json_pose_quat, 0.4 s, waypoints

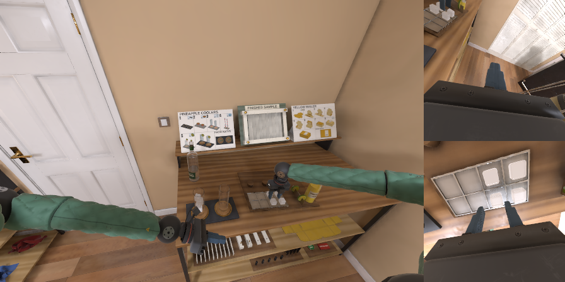R 607 -515 78, 0 1 -100, -15 -99 -1, 44. L 405 -124 192, -23 -91 -35, -94 12 31, 0. Base. Camera 150 -26 802, 83 -19 -52, -22 -97 0
{"right": {"position": [0.607, -0.515, 0.078], "rotation": [0.003, -0.997, 0.075, 0.002], "gripper": 0.044}, "left": {"position": [0.405, -0.124, 0.192], "rotation": [0.503, 0.605, -0.554, 0.271], "gripper": 0.000}, "base": [0.000, 0.000, 0.000]}

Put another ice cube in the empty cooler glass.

{"right": {"position": [0.608, -0.521, 0.077], "rotation": [0.001, -0.997, 0.075, 0.000]}}
